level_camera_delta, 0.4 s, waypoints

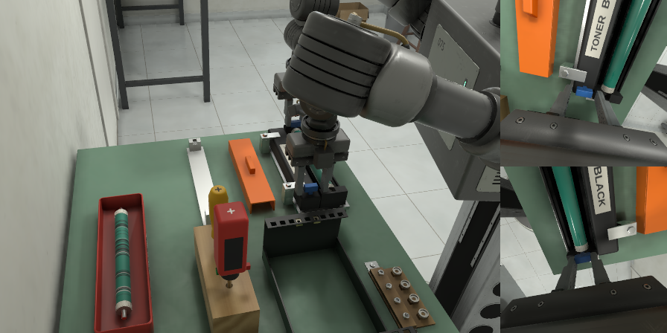R 129 588 969, 0 100 0, -97 0 -23, 27. L 142 587 714, 0 100 0, 97 0 23, 44. Base. Camera 646, 2 60 80, 100 -3 0

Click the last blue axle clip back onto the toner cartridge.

R500497500500500500510 L500499500500500500460 B500500500
